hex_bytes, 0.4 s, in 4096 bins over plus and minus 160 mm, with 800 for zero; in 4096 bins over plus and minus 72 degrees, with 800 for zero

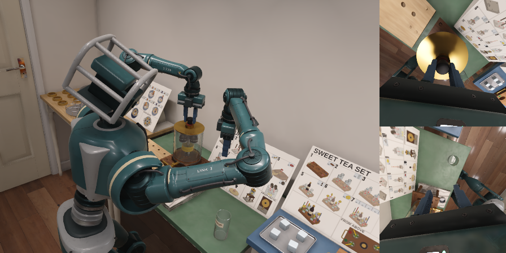R 178 538 891, 1 100 1, -28 1 -96, 52. L 41 537 1123, 1 100 1, 94 -1 -34, 30. Base. Camera 907, 3 45 89, 100 -7 0

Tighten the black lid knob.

8008008008008008008648007F98037FA808D1FFCC800800800
